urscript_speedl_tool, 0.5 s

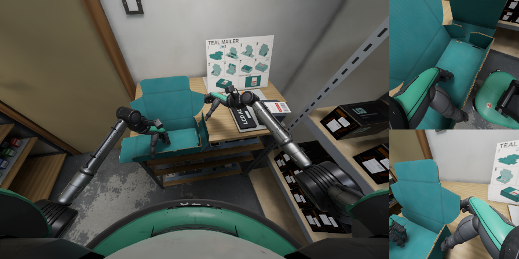R 39 470 458, -69 71 -16, -27 -5 96, 96, tips 15 -9 124, 21 102 125, 4 102 125, -13 102 121, -28 102 104. L -152 545 286, 5 88 -47, -41 -42 -81, 96, tips 17 9 123, 21 -105 124, 5 -106 125, -12 -106 122, -28 -104 102. Base. Head 0 53. Camera 1409, 0 81 58, 100 0 0

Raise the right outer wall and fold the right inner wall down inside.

speedl(in_tool([0.010, -0.098, 0.005, -0.04, 0.06, 0.21]), a=5) # right
rq_move(1) # right
set_thumb([0.000, 0.000, 0.000]) # right
set_index([0.002, 0.000, 0.000]) # right
set_middle([0.000, 0.000, 0.000]) # right
set_ring([0.000, 0.000, 0.000]) # right
set_little([0.000, 0.000, 0.000]) # right
speedl(in_tool([-0.006, 0.001, -0.001, -0.01, -0.04, 0.11]), a=5) # left
rq_move(0) # left
set_thumb([0.000, 0.000, 0.000]) # left
set_index([0.000, 0.000, 0.000]) # left
set_middle([0.000, 0.000, 0.000]) # left
set_ring([0.000, 0.000, 0.000]) # left
set_little([0.000, 0.000, 0.000]) # left
set_base([0.000, 0.000, 0.000])
set_head([0.00, 0.00])
